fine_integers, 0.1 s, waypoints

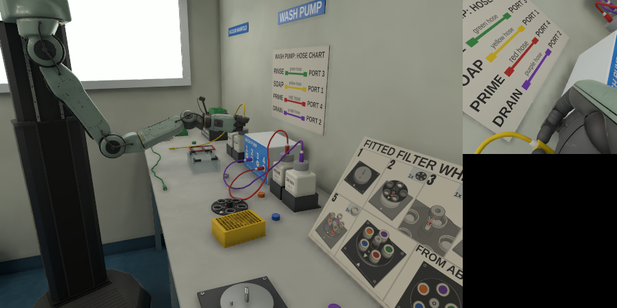R 336 722 196, 3 100 -8, 100 -3 -7, 1, tips 23 41 128, 25 69 131, 8 54 75, -14 52 67. Base. Camera 1403 -246 458, -74 61 -29, 64 77 -1
33605,72214,19640,-13233,-12037,-11378,134,2308,4084,12843,2451,6884,13063,793,5373,7513,-1357,5225,6698,0,0,0

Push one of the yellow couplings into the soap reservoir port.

33668,72074,17791,-13235,-12033,-11377,2,2447,4641,12623,2484,6423,12829,790,5376,7550,-1354,5137,6693,0,0,-1
